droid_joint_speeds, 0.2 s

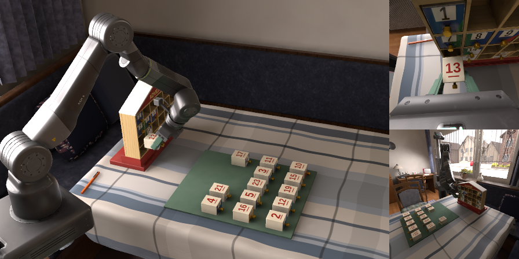R joints 7 56 74 33 71 -134, 554 -1 126, -20 55 -81, 94 34 0, 45. Torso joints 499. Base. Camera -463 -1225 1134, 60 61 -52, 69 -72 -5

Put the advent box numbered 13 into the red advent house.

[-0.07, -0.04, 0.09, 0.01, -0.08, 0.01, 0.63, 0.000, 0.000, 0.000, 0.00]
